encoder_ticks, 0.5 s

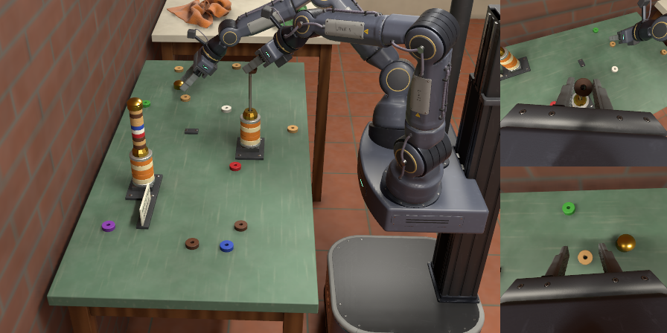R joints 11 43 8 70 -30 26 3, 721 -288 822, 66 5 -75, 8 -100 0, 51. L joints -50 10 -16 100 -26 34 16, 493 9 1025, 66 -35 -67, -46 -89 1, 31. Torso joints 343. Base. Camera 429 1582 1760, 4 -83 -56, -100 -4 0
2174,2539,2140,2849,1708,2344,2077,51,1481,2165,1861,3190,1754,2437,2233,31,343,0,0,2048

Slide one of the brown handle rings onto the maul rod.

2174,2537,2141,2849,1708,2346,2077,51,1485,2174,1866,3169,1768,2468,2222,0,342,0,0,2048
